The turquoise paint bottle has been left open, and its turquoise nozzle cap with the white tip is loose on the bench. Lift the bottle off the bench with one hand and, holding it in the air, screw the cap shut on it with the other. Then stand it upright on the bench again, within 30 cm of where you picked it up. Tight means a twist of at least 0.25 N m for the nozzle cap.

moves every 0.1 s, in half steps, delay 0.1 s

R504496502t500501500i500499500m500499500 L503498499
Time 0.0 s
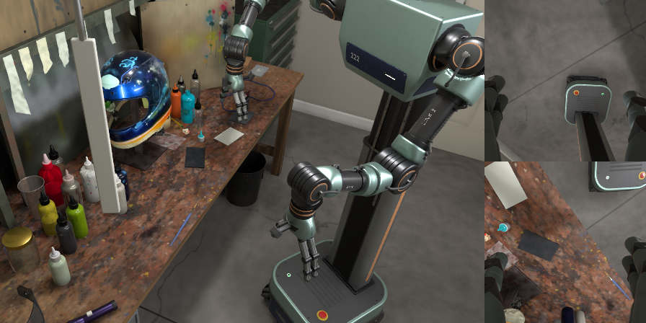C539 R508709585500600500554500416126t500425646i512574647m488574647e538606644 L550709416500600500446500584126t500575645i512426647m488426647e615672458

R501496503t500509500i500491500m500491500e505508503
R497496505500502500500t500512500i500488500m500488500e513522509
R485496517503506499500t500511500i500489500m500489500
R467496530505512498500t500508499i500490499m500490499e514524507
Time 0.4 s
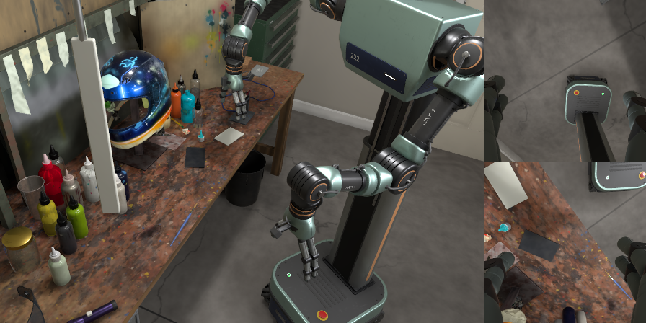C539 R507709586501600500552500415109t500436646i512562647m488562647e539609645 L550709416500600500446500584126t500575645i512426647m488426647e615671458

R449494548506520496500t500507500i500489500m500489500e511522505
R437492558504524496500t500506500i500489500m500489500e515532505
R432488569504526496500t500506500i500488500m500488500e510524503
R434486574503528495500t500507500i500489500m500489500e504524500
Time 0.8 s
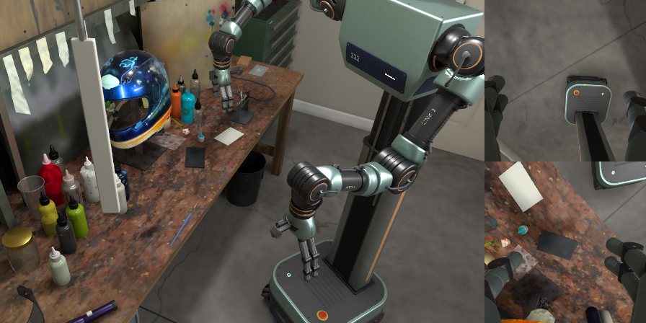C539 R494708598504600503538501408088t500444646i512550647m488550647e542614646 L550709416500600500446500584126t500575645i512426647m488426647e615671458

R439480577503528495500t500508500i500489500m500489500e497512496
R441476578502528496500t500508500i500495500m500495500e497510496
R444474581503528499500t500508500i500496500m500496500e495504497
R448472581502526501500t500509500
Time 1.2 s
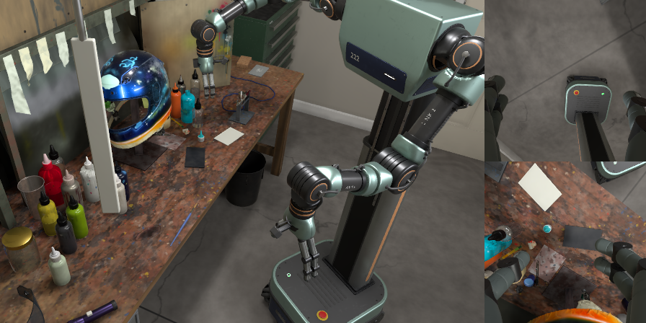C539 R481704614509600503519501402070t500453646i512541647m488541647e541615646 L550709416500600500446500584126t500575645i512426647m488426647e615671458

R452470588502526501500t500501500i500495500m500495500
R456468588502526501500t500514498i500486498m500486498
R460468589502526501500t500502500i500498500m500498500
R462466590501528503500t500515498i500493499m500493499
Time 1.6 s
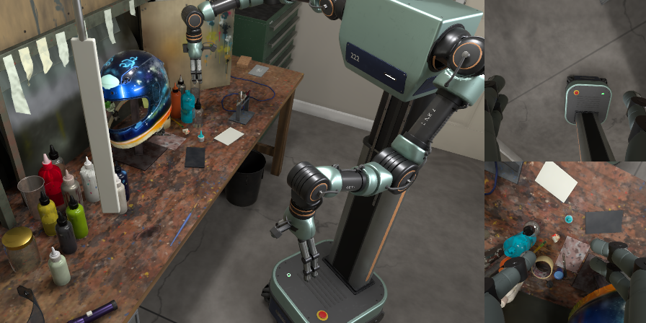C539 R470699632509600502500502400051t500463645i512532646m488532646e541618645 L550709416500600500446500584126t500575645i512426647m488426647e615671458

R466466590500528504500t500497501i500507501m500507501
R467466589501528507500
R469462589501528507500
R470460586502528510500t500497500
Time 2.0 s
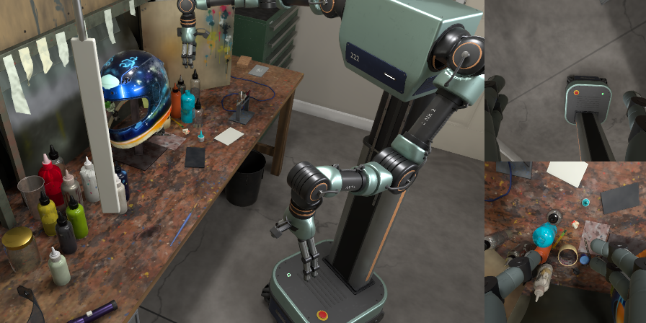C539 R462692651506600499480501402059t500461646i512538647m488538647e538623641 L550709416500600500446500584126t500575645i512426647m488426647e615671458

R479462579502524510500
R486468569503522508500
R496478545502516505500
R501486525503510504500
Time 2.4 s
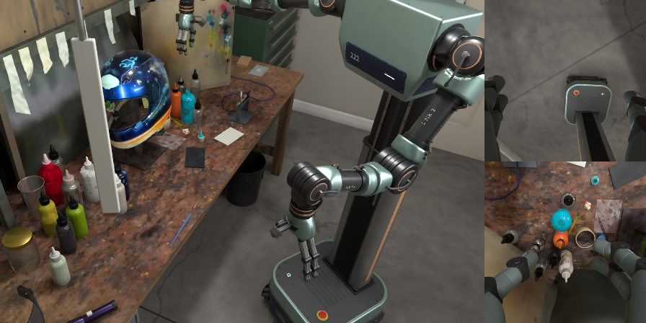C539 R458686664501600499465499406061t500460646i512538647m488538647e533623637 L550709416500600500446500584126t500575645i512426647m488426647e615671458

R504492513
hold
hold
R504496497
hold
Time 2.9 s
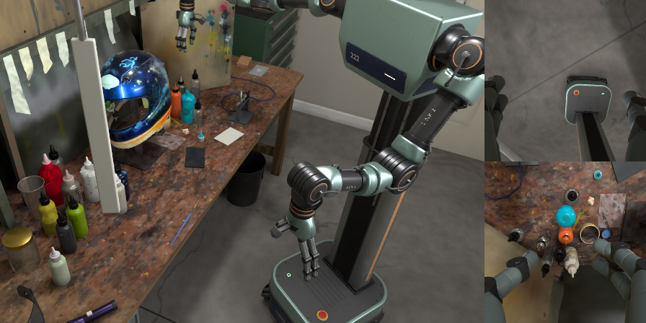C539 R458686666500600500463500407061t500460646i512538647m488538647e532622637 L550709416500600500446500584126t500575645i512426647m488426647e615671458

hold
R505500498 L503502499
R505510498e497514496 L503512499e497512501
R505522498e499528497 L504524500e497526501
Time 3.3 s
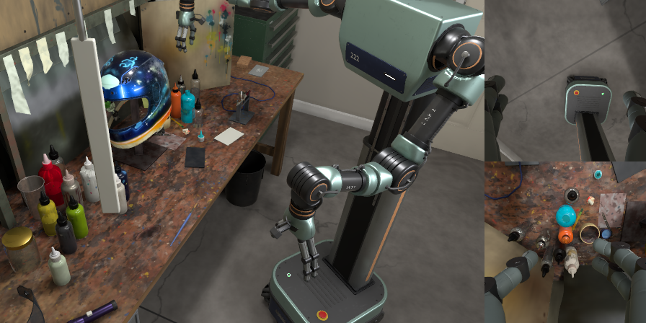C539 R458686666500600500463500407061t500460646i512538647m488538647e532623636 L550710416500600500446500584126t500575645i512426647m488426647e615672458

R505534498e498540499 L504536502e497540501
R505542498e497546496 L502544501e497542501
R505554498e496550494 L503554499e500544500
R504550497e496550494 L503552499e500544500
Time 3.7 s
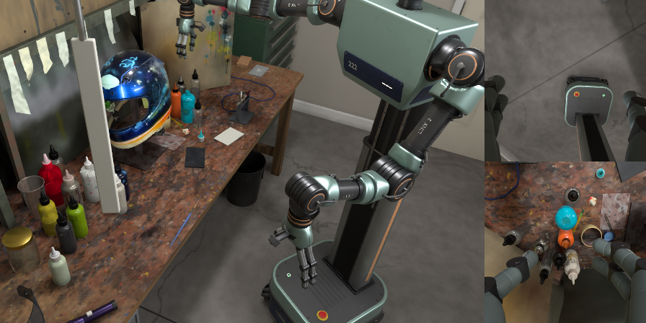C539 R458696666500600500463500407061t500460646i512538647m488538647e532632636 L550720417500600500446500584126t500575645i512426647m488426647e615681458

R504542497e497546496 L503544499e498544499
R505538498e498546499 L503540499e498544499
R507538499e498544499 L503540499e498542499
R505540498e497546496 L503544499e498542499
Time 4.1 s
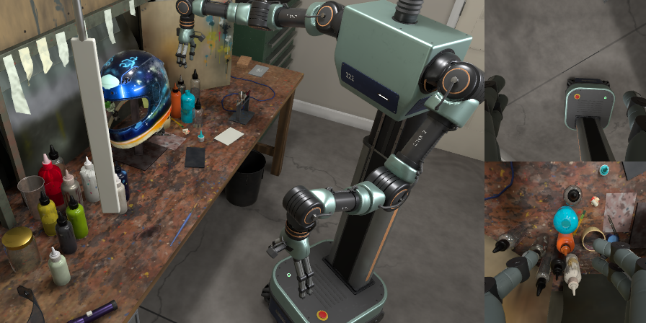C539 R458706666500600500463500407061t500460646i512538647m488538647e532642636 L550729417500600500446500584126t500575645i512426647m488426647e615690458

R503540499e497544496 L503542499e498542499
R505540498e497546496 L503542499e498542499
R505540498e499544497 L503540499e498544499
R504540500e499544497 L503540499e498542499
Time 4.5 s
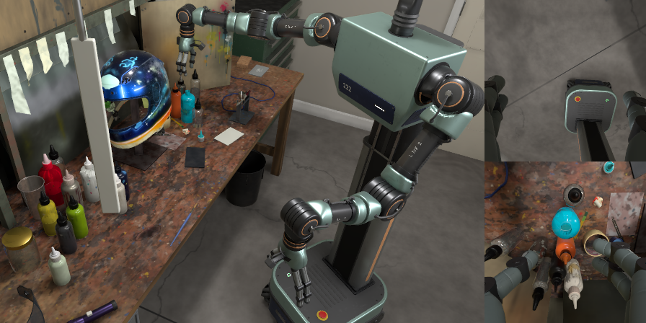C539 R458715666500600500463500407061t500460646i512538647m488538647e532651636 L550738416500600500446500584126t500575645i512426647m488426647e615699458

R504540500e497544496 L503542499e498542499
R505538498e499544497 L503540499e498542499
R505538498e498544499 L503540499e497542501
R505536498e498542499 L503536499e497542501
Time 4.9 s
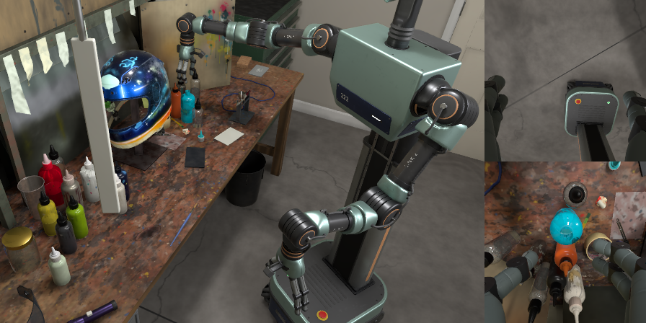C539 R458723666500600500463500407061t500460646i512538647m488538647e532660636 L550747416500600500446500584126t500575645i512426647m488426647e615708458

R505528498e500538500 L502530501e496540500
R505516498e499528502 L502518501e496530498
hold
hold
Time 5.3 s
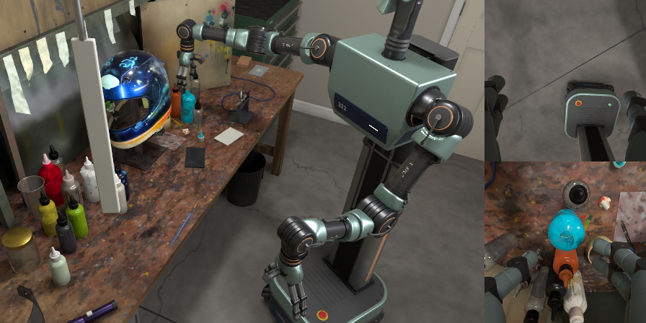C539 R458728666500600500463500407061t500460646i512538647m488538647e532665637 L550752417500600500446500584126t500575645i512426647m488426647e615714458

hold
hold
hold
R504500497t500505500i500495500m500495500
R505502498
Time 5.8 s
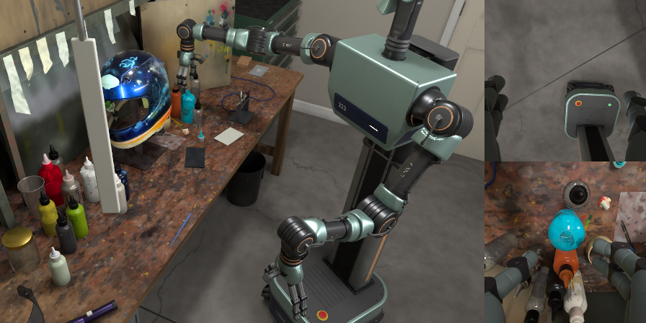C539 R458728666500600500463500407061t500460646i512538647m488538647e532665637 L550752417500600500446500584126t500575645i512426647m488426647e615714458

R507510499t500505500i500495500m500495500
R509518500t500505500i500495500m500495500
R507530499t500505500i500494500m500494500
R505536498t500505500i500494500m500494500
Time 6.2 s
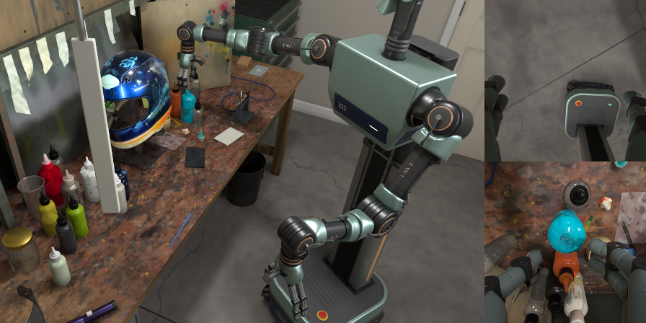C539 R459731666500600500463500407049t500467646i512533647m488533647e533666636 L550752417500600500446500584126t500575645i512426647m488426647e615714458

R505538498t500506500i500494500m500494500 L503500499
R504534500t500506500i500494500m500494500
R504524497t500506500i500494500m500494500
R504514497t500506500i500494500m500494500
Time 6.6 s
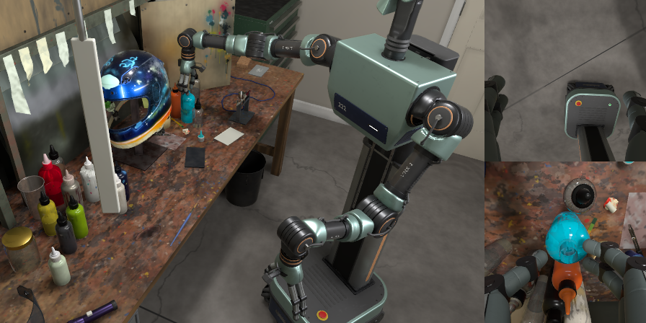C539 R459739666500600500463500407035t500473646i512526647m488526647e531670633 L550752417500600500446500584126t500575645i512426647m488426647e615714458

R504506500t500506500i500494500m500494500
R504500500t500506500i500494500m500494500
Rt500506500i500494500m500494500
Rt500506500i500494500m500494500
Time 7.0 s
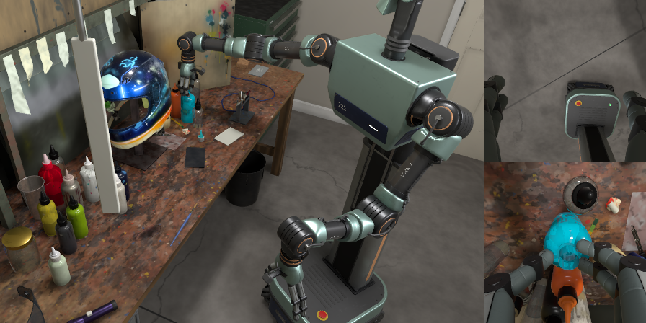C539 R459741666500600500463500407021t500480646i512519647m488519647e530670633 L550752416500600500446500584126t500575645i512426647m488426647e615714458

Rt500506500i500494500m500494500
Rt500506500i500494500m500494500
Rt500501499i500493499m500493499
Ri500493499m500499499
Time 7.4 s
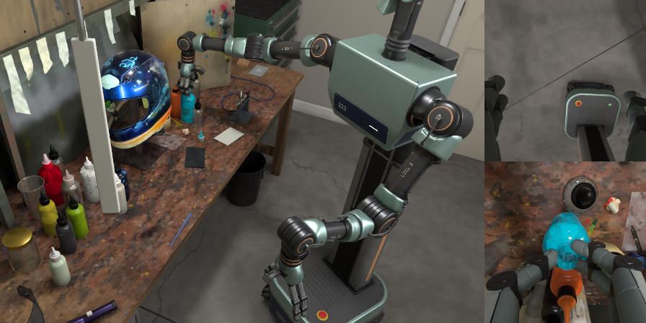C539 R459740666500600500463500407012t500485647i512514648m488514648e530670633 L550752416500600500446500584126t500575645i512426647m488426647e615714458

Rt500507497i500495498m500495498
Rt500516494i500492496m500491496
Rt500523490i500488494m500486494
R505494498t500523490i500485494m500485494
